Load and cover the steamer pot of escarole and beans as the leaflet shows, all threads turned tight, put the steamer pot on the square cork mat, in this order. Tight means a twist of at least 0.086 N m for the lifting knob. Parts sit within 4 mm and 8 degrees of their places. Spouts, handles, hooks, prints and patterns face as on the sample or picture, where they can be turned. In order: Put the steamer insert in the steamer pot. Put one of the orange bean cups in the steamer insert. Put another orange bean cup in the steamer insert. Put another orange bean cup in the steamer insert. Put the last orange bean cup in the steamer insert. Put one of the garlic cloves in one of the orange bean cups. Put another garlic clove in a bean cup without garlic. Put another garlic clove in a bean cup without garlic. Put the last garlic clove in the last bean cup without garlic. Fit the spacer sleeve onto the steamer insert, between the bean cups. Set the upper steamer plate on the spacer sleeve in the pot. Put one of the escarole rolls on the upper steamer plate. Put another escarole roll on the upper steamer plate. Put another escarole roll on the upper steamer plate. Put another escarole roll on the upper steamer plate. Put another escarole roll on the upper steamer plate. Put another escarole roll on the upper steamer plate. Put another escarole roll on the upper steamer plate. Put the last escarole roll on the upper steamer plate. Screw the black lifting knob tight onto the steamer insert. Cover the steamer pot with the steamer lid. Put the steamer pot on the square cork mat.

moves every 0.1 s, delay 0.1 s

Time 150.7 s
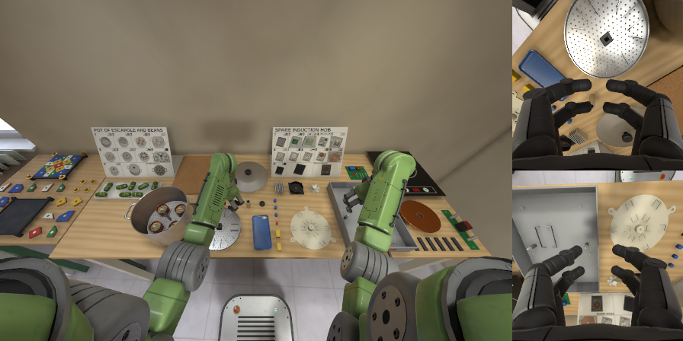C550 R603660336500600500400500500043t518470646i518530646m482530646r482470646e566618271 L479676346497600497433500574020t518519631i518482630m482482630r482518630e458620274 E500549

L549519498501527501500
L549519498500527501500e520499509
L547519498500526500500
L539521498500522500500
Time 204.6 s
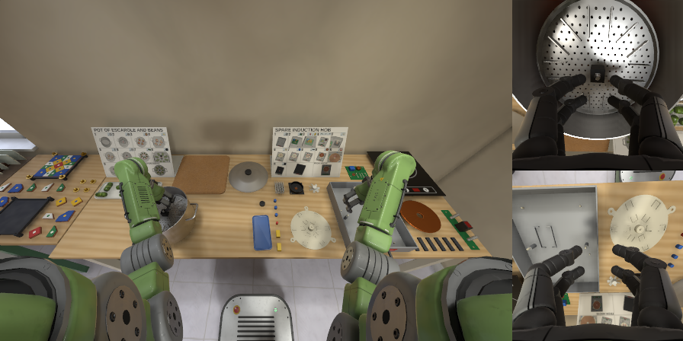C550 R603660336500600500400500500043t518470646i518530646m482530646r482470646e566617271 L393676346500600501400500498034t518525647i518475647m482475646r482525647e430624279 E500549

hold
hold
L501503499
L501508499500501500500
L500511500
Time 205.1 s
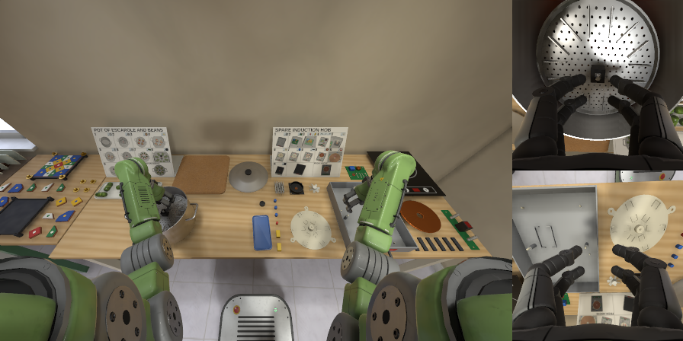C550 R603660336500600500400500500043t518470646i518530646m482530646r482470646e566617271 L393678346500600501400500499034t518525647i518475647m482475646r482525647e430624279 E500549

L500512500500501501500
L501512499
L501510499
L500505499500500500500
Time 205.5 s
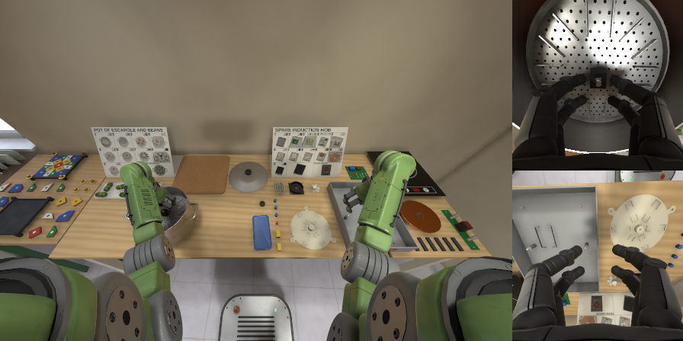C550 R603660336500600500400500500043t518470646i518530646m482530646r482470646e566617271 L394683347499600500400499500034t518525647i518475647m482475646r482525647e431626278 E500549

hold
hold
Lt500497500i500503500m500502500r500497500
Lt500492500i500509500m500508500r500492500
Lt500488500i500512500m500511500r500488500
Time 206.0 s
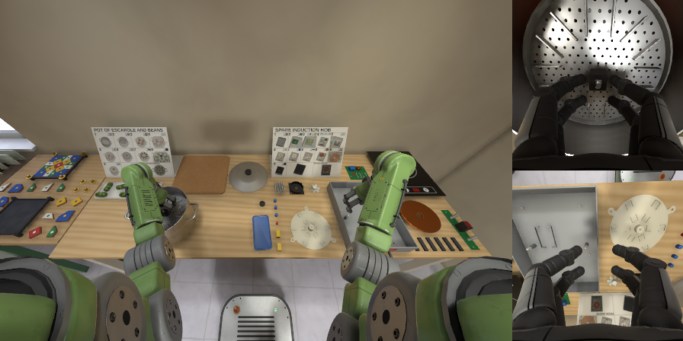C550 R603660336500600500400500500043t518470646i518530646m482530646r482470646e566617271 L394683347500600500400500500025t518520647i518479647m482479646r482521647e431627279 E500549

Lt500488500i500512500m500511500r500488500
Lt500495498i500508497m500506498r500493497
Lt500484492i500525487m500520490r500479489
Lt500473484i500540474m500532479r500468478
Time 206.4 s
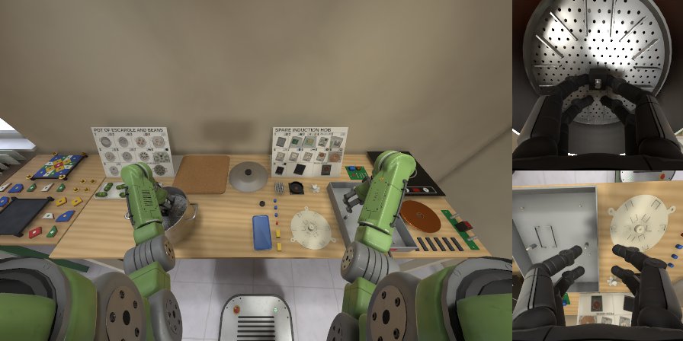C550 R603660336500600500400500500043t518470646i518530646m482530646r482470646e566617271 L394683347500600500400500500019t518518647i518483647m482489644r482509644e431627279 E500549

Lt500470482i500542472m500532478r500468478
Lt500467481i500544471m500530480r500471480
Lt500468482i500544472m500529481r500472482
L500497499
L500497499500499500500
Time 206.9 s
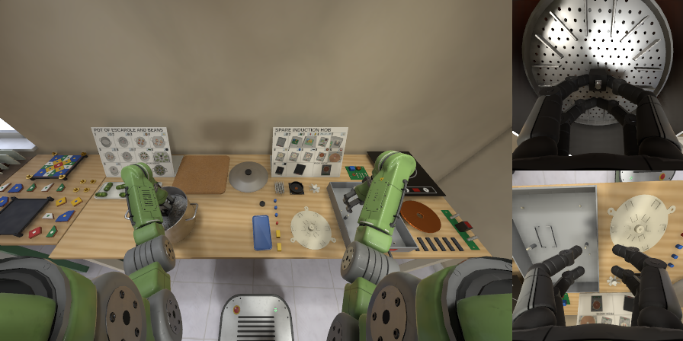C550 R603660336500600500400500500043t518470646i518530646m482530646r482470646e566617271 L394684346500600500400500499017t518516646i518483646m482494641r482504641e431627278 E500549

L500497498500498500500
L500498498500498500500
L500498499
hold
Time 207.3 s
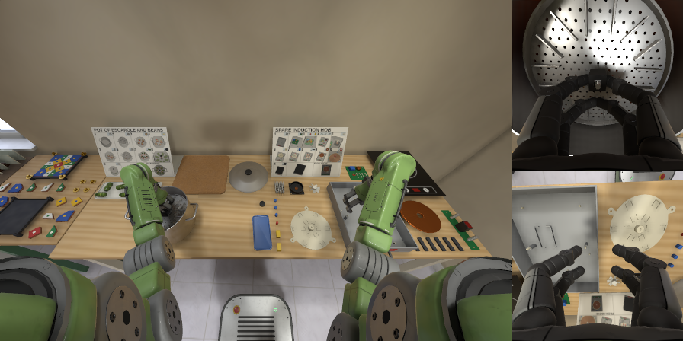C550 R603660336500600500400500500043t518470646i518530646m482530646r482470646e566617271 L393683346500600500400500497017t518516646i518483646m482494641r482504641e431627278 E500549

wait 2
L501498498500499500500
L501499498
Lt501476488i500535480m500523486r500478486
L501500499t500491497i500513495m500508496r500492496
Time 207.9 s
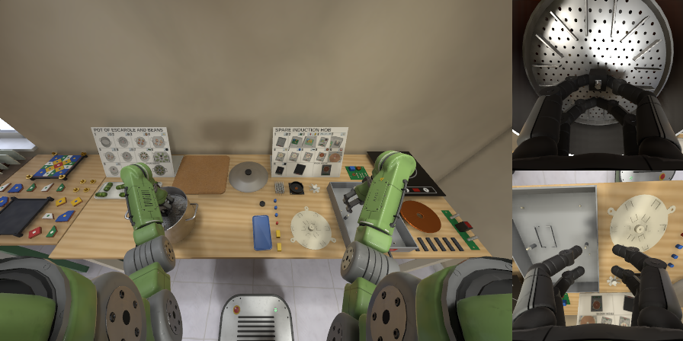C550 R603660336500600500400500500043t518470646i518530646m482530646r482470646e566617271 L394684346500600500400500496017t518516646i518483646m482494641r482504641e431627278 E500549

Lt500501500i500500501m500500501r500500501
Li500499500m500499500r500501500
Lt500501500i500498500m500499500r500501500
Lt500501499i500498499m500499499r500502499
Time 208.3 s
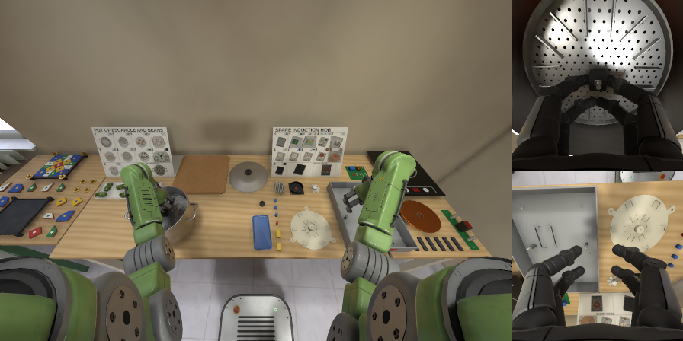C550 R603660336500600500400500500043t518470646i518530646m482530646r482470646e566617271 L394684346500600500400500496022t518519647i518481647m482491643r482506642e431627278 E500549

Lt500505500i500495500m500493501r500508501
L500499499t500508500i500494500m500488503r500514503
Lt500506500m500487503r500515504
Lt500502500m500490503r500512503
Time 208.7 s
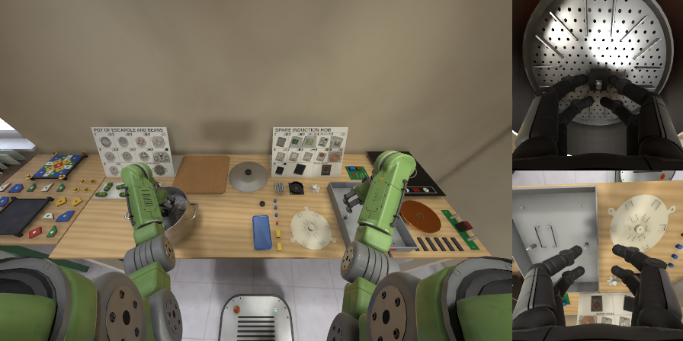C550 R603660336500600500400500500043t518470646i518530646m482530646r482470646e566617271 L394684346500600500400500496035t518526646i518475647m482480645r482519645e431627278 E500549

Li500499500m500494502r500507502
L500495499m500496501r500504501
L500491499e500493501
L500485499
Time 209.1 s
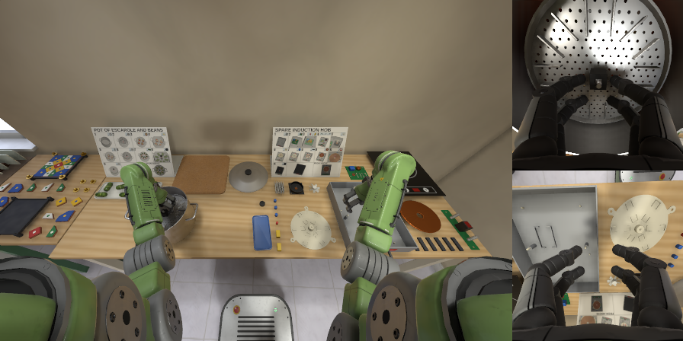C550 R603660336500600500400500500043t518470646i518530646m482530646r482470646e566617271 L394682346500600500400500496035t518525646i518475647m482476646r482524646e431625278 E500549

L500482498
L500484498
L500489499
L500494499
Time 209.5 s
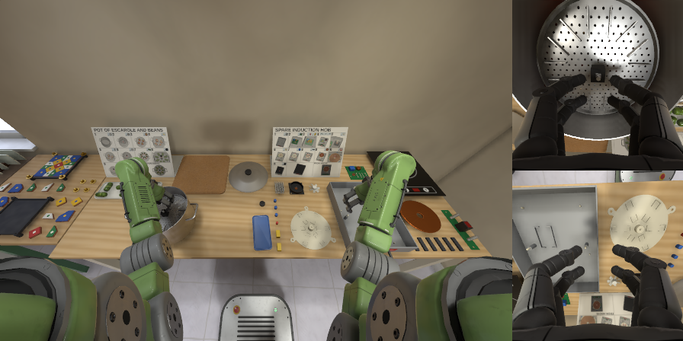C550 R603660336500600500400500500043t518470646i518530646m482530646r482470646e566617271 L393676346500600500400500496034t518525646i518475647m482475646r482524646e430623279 E500549

hold
hold
hold
L500493499
L501485499t500498500i500502500m500502500r500499500
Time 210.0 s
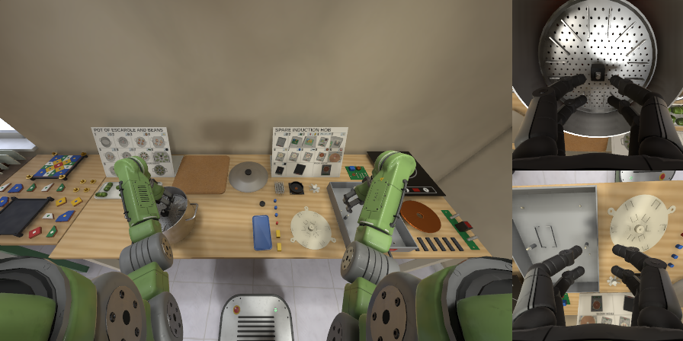C550 R603660336500600500400500500043t518470646i518530646m482530646r482470646e566617271 L394675346500600500400500496034t518525646i518475647m482475646r482524646e430622279 E500549

L502480500t500495499i500509498m500508498r500493498
L506479501t500499500i500502500m500502500r500499500
L517486504t500494499i500510498m500509498r500491498
L529494508t500501501i500497501m500497501r500502501
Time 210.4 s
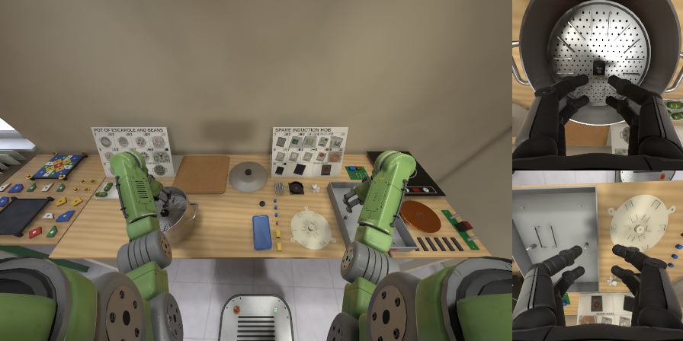C550 R603660336500600500400500500043t518470646i518530646m482530646r482470646e566617271 L397667347500600501400500496026t518522646i518480646m482480646r482521646e432619280 E500549

L541499513501499500500
L548499516
L551499516501500500500
L551499516502500500500
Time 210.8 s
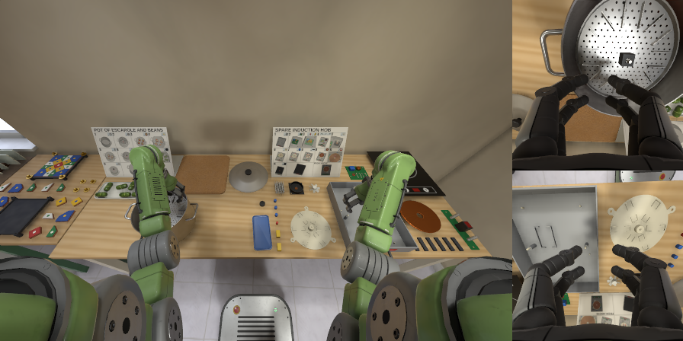C550 R603660336500600500400500500043t518470646i518530646m482530646r482470646e566617271 L417666354499600501400499496029t518523647i518477647m482477646r482522646e439621281 E500549

L551500516
L550500516501499499500
L550498516
L550498516502500499500
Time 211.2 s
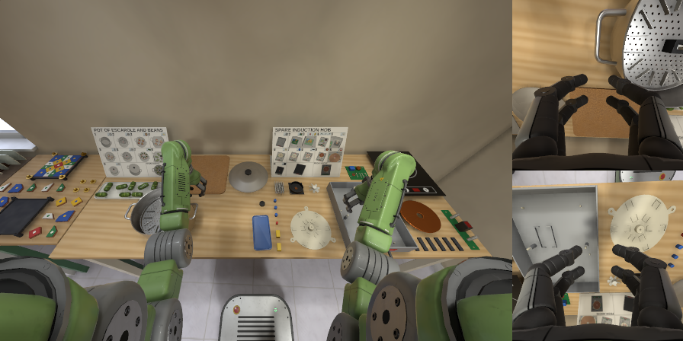C550 R603660336500600500400500500043t518470646i518530646m482530646r482470646e566617271 L436666361499600503400499495030t518523647i518477647m482477646r482522646e446622285 E500549

L551497516
L550496516502500499500
L550495516e519491516
L550494515
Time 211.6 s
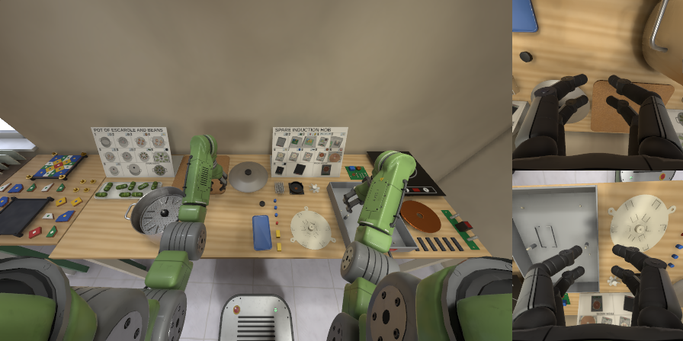C550 R603660336500600500400500500043t518470646i518530646m482530646r482470646e565617271 L459665368499600505400499495030t518523647i518477647m482477646r482522646e455620291 E500549

L546494514502499499500
L541495513
L530496509
L518497505501500500500
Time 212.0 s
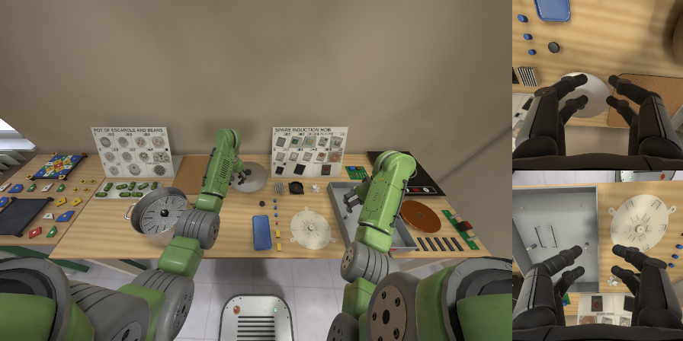C550 R603660336500600500400500500043t518470646i518530646m482530646r482470646e565617271 L478663375499600506400500494030t518523647i518477647m482477646r482522646e462616297 E500549

L507498502
hold
hold
hold
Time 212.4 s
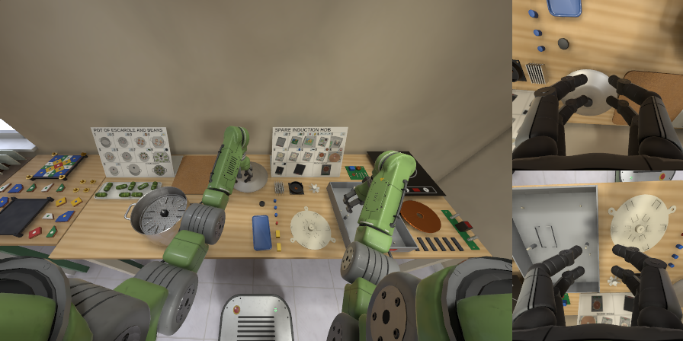C550 R603660336500600500400500500043t518470646i518530646m482530646r482470646e565617271 L481663376499600507400500494030t518523647i518477647m482477646r482522646e464615298 E500549

hold
hold
L498500498
hold
hold
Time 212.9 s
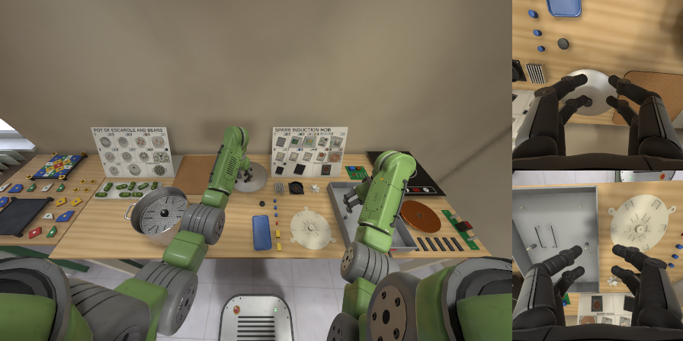C550 R603660336500600500400500500043t518470646i518530646m482530646r482470646e565617271 L481663376499600507400500494030t518523647i518477647m482477646r482522646e463616298 E500549

hold
B500502500
B501507500
B502514500
B503522500
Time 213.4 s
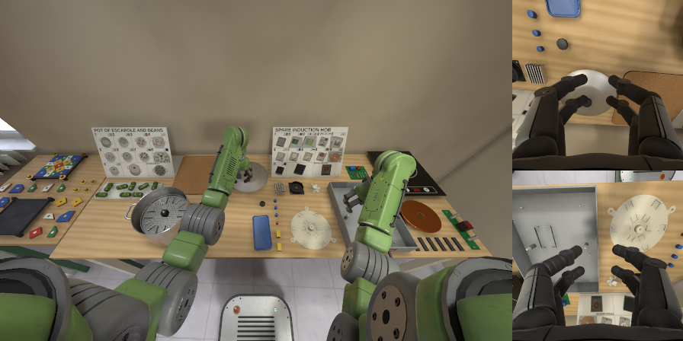C550 R602660336500600500400500500043t518470646i518530646m482530646r482470646e563617271 L480663376499600507400499494030t518523647i518477647m482477646r482522646e461616298 E500549

B504530500
B506537500
L496499499 B507542500
B507548500
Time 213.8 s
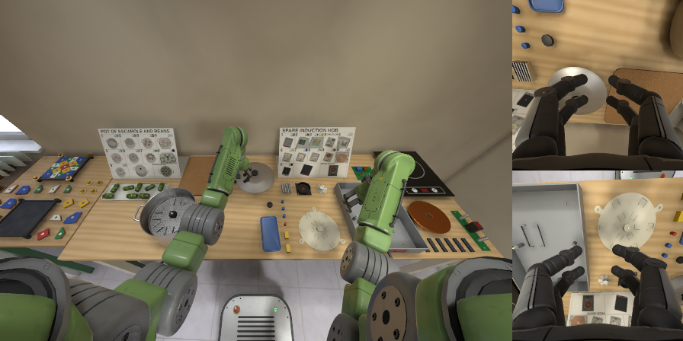C550 R602660336500600500400500500043t518470646i518530646m482530646r482470646e562617272 L480663376499600507400500494030t518523647i518477647m482477646r482522646e460616299 E500549

B507553500
B508557500
B509561500
B509564500
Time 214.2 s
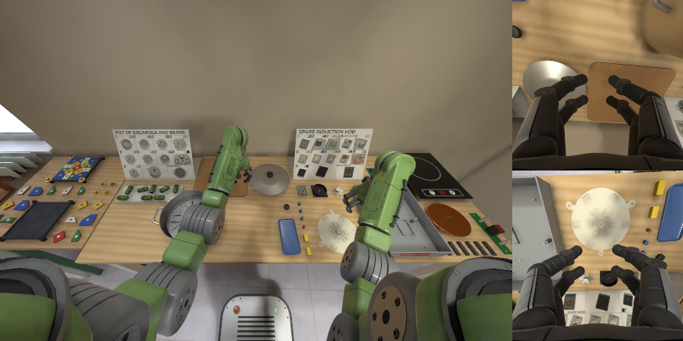C550 R602660336500600500400500500043t518470646i518530646m482530646r482470646e564617271 L480663376499600507400500494030t518523647i518477647m482477646r482522646e462616298 E500549

B510566500
B510567500
B510568500
B510567500
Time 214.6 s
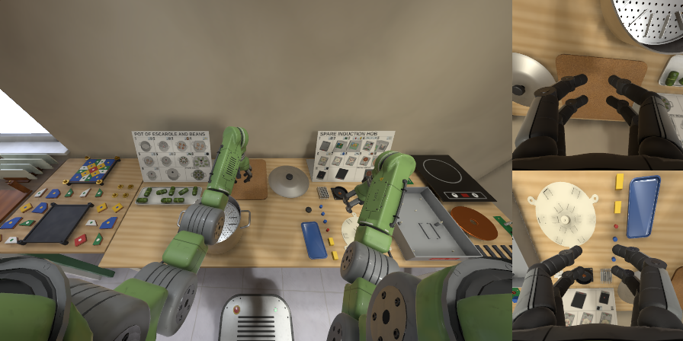C550 R603660336500600500400500500043t518470646i518530646m482530646r482470646e562617271 L481663376499600507400500494030t518523647i518477647m482477646r482522646e460616298 E500549

B509566500
B509564500
B509560500
B508556500
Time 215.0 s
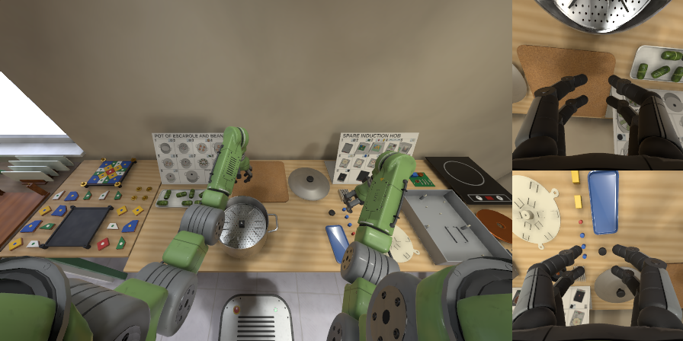C550 R603660336500600500400500500043t518470646i518530646m482530646r482470646e563617271 L481663376499600507400500494030t518523647i518477647m482477646r482522646e461616298 E500549

B507551500
B507546500
B506541500
B505534500
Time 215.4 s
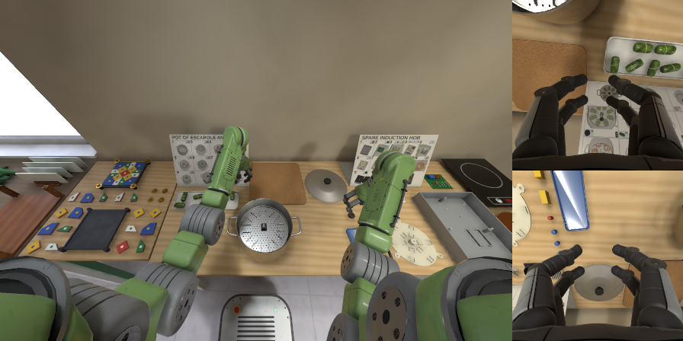C550 R603660336500600500400500500043t518470646i518530646m482530646r482470646e566617271 L481663376500600507400500494030t518523647i518477647m482477646r482522646e464616298 E500549

B504527500
B503520500
B502512500
hold
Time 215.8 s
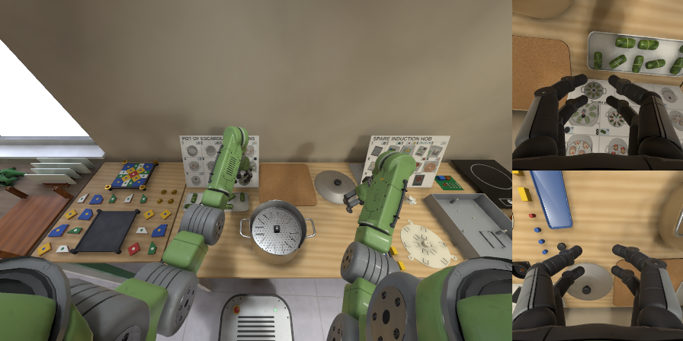C550 R603659336500600500400500500043t518470646i518530646m482530646r482470646e567617271 L482663376500600507400500494030t518523647i518477647m482477646r482522646e465616298 E500549

hold
hold
hold
hold
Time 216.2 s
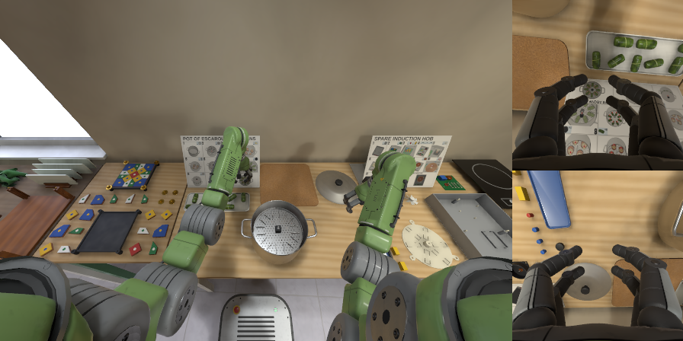C550 R602660336500600500400500500043t518470646i518530646m482530646r482470646e565617271 L481663376499600507400500494030t518523647i518477647m482477646r482522646e463616298 E500549

hold
L497503499
L498508500
L499517501
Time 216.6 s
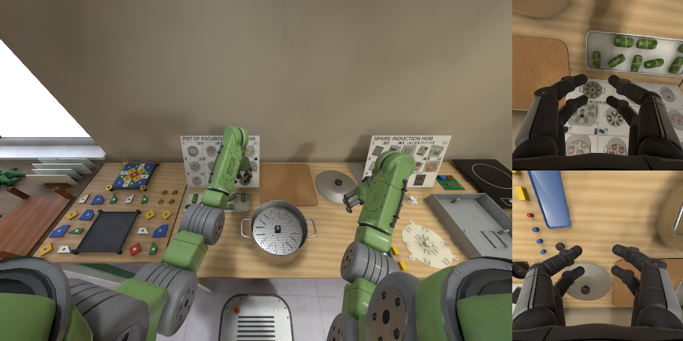C550 R603660336500600500400500500043t518470646i518530646m482530646r482470646e566617271 L481665376499600507400500494030t518523647i518477647m482477646r482522646e464616298 E500549

L500527502
L499537502
L498541503
L497539503
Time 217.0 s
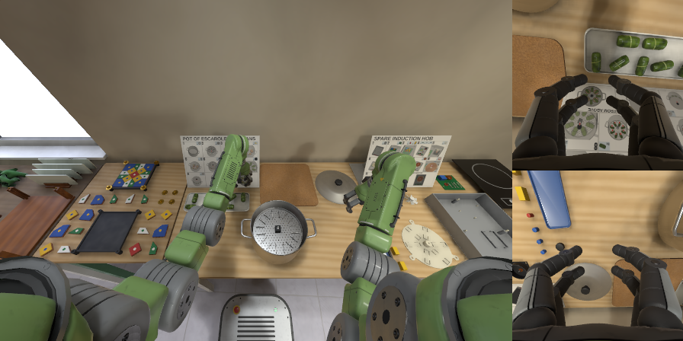C550 R603660336500600500400500500043t518470646i518530646m482530646r482470646e565617271 L480677377499600506400499494030t518523647i518477647m482477646r482522646e463621299 E500549

L497532503501500499500
L498522501
L499513500
L499505499
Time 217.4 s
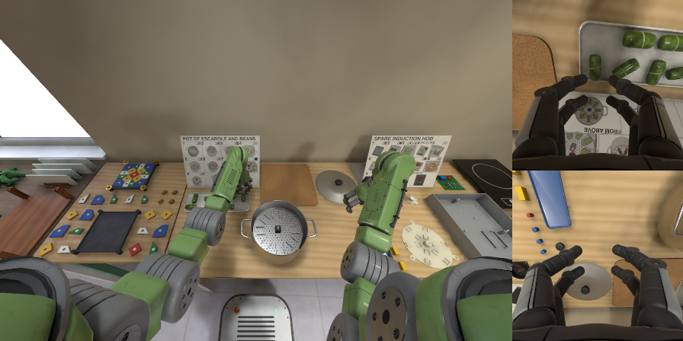C550 R603660336500600500400500500043t518470646i518530646m482530646r482470646e565617271 L480690379500600506400500494030t518523647i518477647m482477646r482522646e463623299 E500549

hold
hold
hold
hold
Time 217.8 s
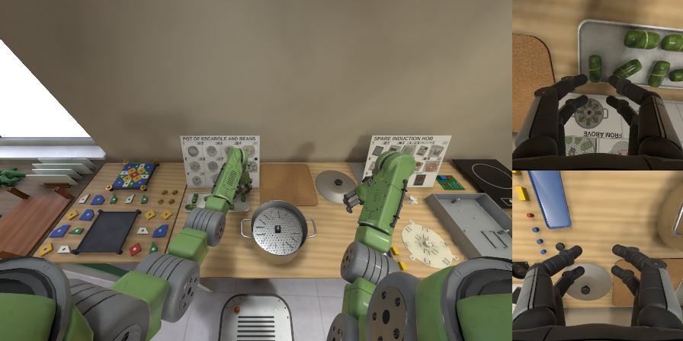C550 R603660336500600500400500500043t518470646i518530646m482530646r482470646e565617271 L480691379500600507400500494030t518523647i518477647m482477646r482522646e463623299 E500549

hold
L500500499
L500501499
hold
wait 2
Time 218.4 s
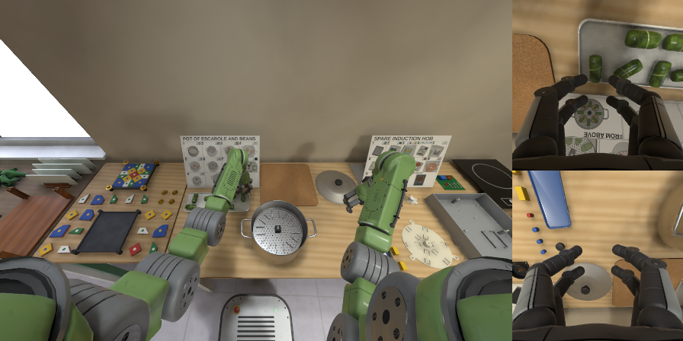C550 R603660336500600500400500500043t518470646i518530646m482530646r482470646e565617271 L480691379500600507400500494030t518523647i518477647m482477646r482522646e463623299 E500549

L500503496
L501508493
L502513491500499500500
L503516491
L502516493
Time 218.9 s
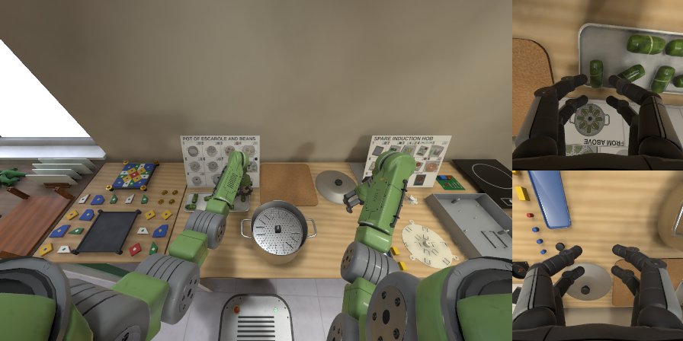C550 R603660336500600500400500500043t518470646i518530646m482530646r482470646e565617271 L482697376500600507400500493030t518523647i518477647m482477646r482522646e463626297 E500549

L501515496
L500513499501500500500
L499510499
L499504499
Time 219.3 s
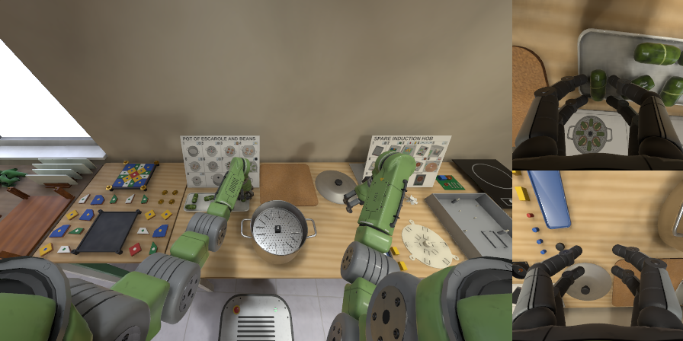C550 R603660336500600500400500500043t518470646i518530646m482530646r482470646e565617271 L482702376499600507400500493030t518523647i518477647m482477646r482522646e464627297 E500549

hold
hold
Lt500497500i500503500m500502500r500498500
Lt500494500i500505500m500505500r500496500
Li500505500
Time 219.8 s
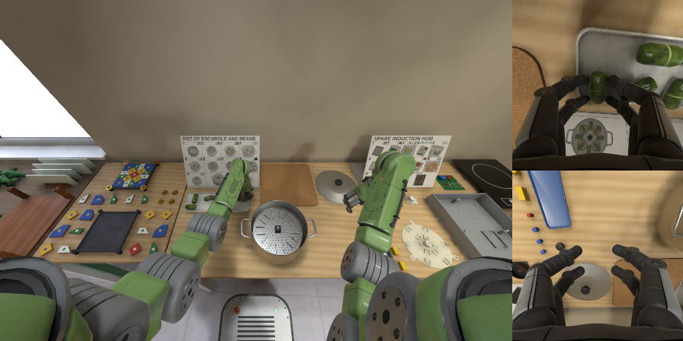C550 R603660336500600500400500500043t518470646i518530646m482530646r482470646e565617271 L482703376499600507400500493027t518522647i518478647m482478646r482522646e464627297 E500549

Lt500499500i500504500m500504500r500496500
Lt500497498i500506498m500503499r500497499
Lt500496498i500507497m500504498r500496498
hold
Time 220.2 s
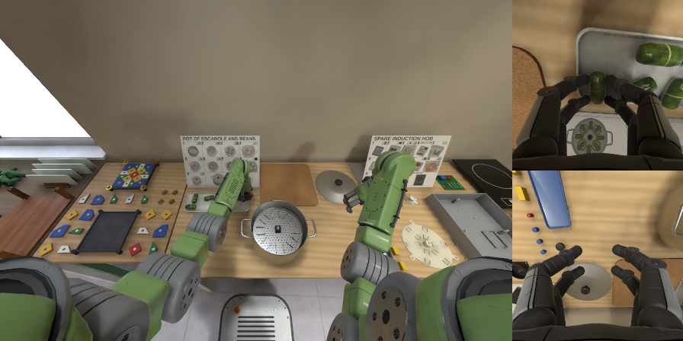C550 R603660336500600500400500500043t518470646i518530646m482530646r482470646e565617271 L482703376499600507400500493022t518519646i518481647m482482646r482519646e464627297 E500549

L499495499i500504498m500502499r500498499
L499489499
L499481499m500501500
L500475498i500504499
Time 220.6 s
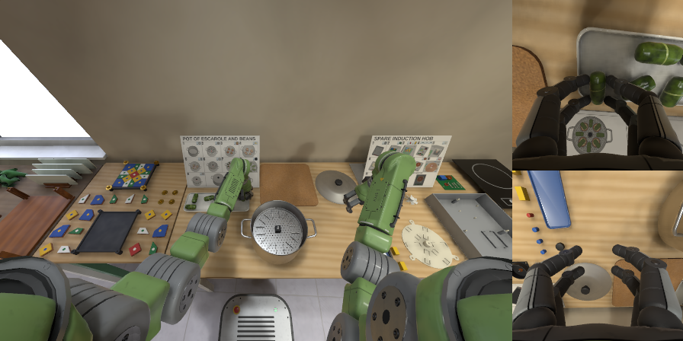C550 R603660336500600500400500500043t518470646i518530646m482530646r482470646e565617271 L482700375500600507400500493022t518519646i518481646m482482646r482518646e463627296 E500549

L499478498
L499485499
L499492499i500505499m500503499r500497499
hold
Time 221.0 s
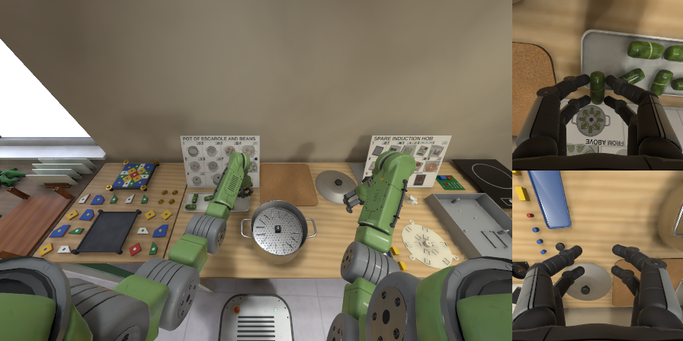C550 R603660336500600500400500500043t518470646i518530646m482530646r482470646e565617271 L482692376500600507400500493021t518518646i518481646m482482646r482518646e463626296 E500549

hold
hold
L499493499
L499484499
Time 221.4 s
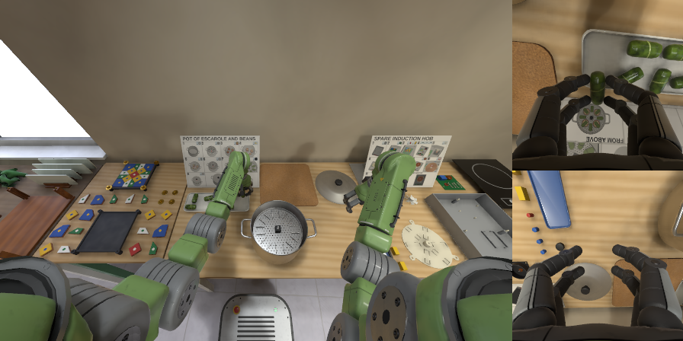C550 R603660336500600500400500500043t518470646i518530646m482530646r482470646e565617271 L482692375499600507400500493021t518518646i518481646m482482646r482518645e463626296 E500549

L499471499
L499459498
L500452498
L503452496t500496498i500505498
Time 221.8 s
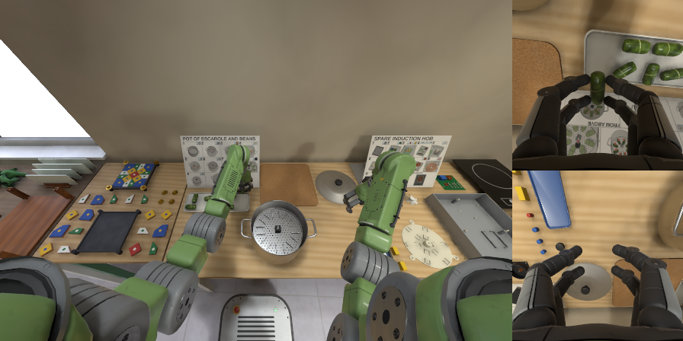C550 R603660336500600500400500500043t518470646i518530646m482530646r482470646e565617271 L482675375500600508400500493021t518518646i518482646m482482646r482518645e463622296 E500549

L511462489
L521475480499501500500t500496499
L530488471m500503499
L537495466499502500500
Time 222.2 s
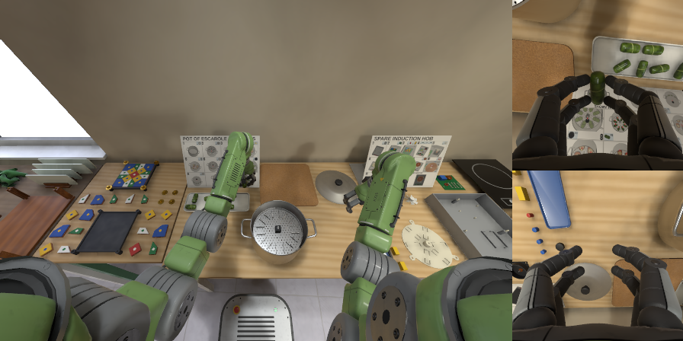C550 R603660336500600500400500500043t518470646i518530646m482530646r482470646e565617271 L491663368500600508400500494020t518518646i518482646m482482646r482518645e467620292 E500549

L539499463
L539500463499502500500
L539500463e513502481
L539500464500501500500e512501482
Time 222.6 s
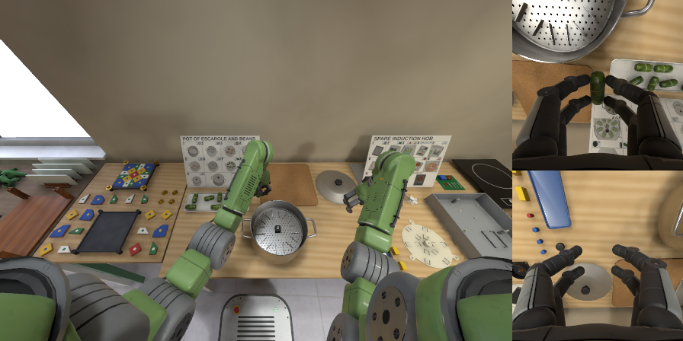C550 R603660336500600500400500500043t518470646i518530646m482530646r482470646e565617271 L506663354499600507400500496020t518518646i518482646m482483645r482518645e472623283 E500549

L536504467500502500500
L530509471
L519521480499501499500
L509530489
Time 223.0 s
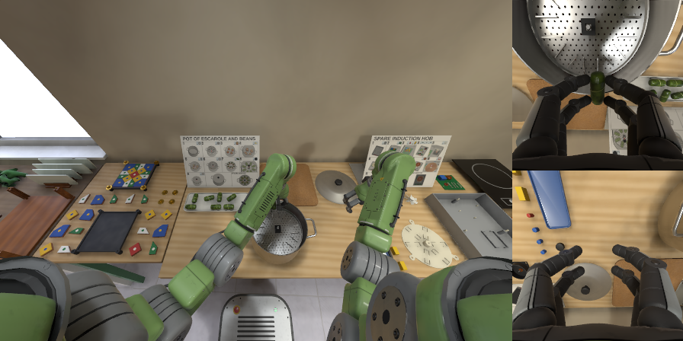C550 R602660336500600500400500500043t518470646i518530646m482530646r482470646e565617271 L521666341499600507400499498020t518518646i518482646m482483645r482518645e476626277 E500549

L503527496
L500518499
L499508499
hold
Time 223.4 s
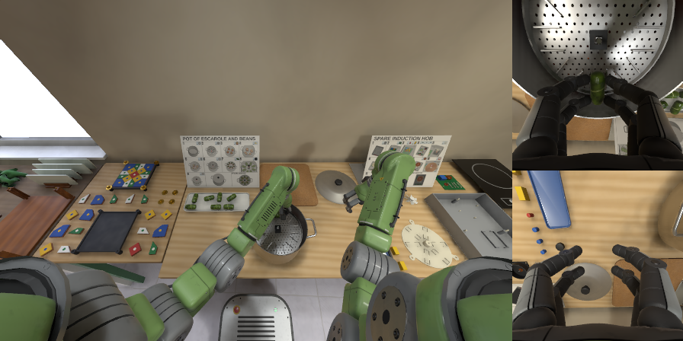C550 R602660336500600500400500500043t518470646i518530646m482530646r482470646e565617271 L523677339500600506400500499020t518518646i518482646m482483645r482518645e476629276 E500549

hold
L499499499
L498500499
L498503501500499500500
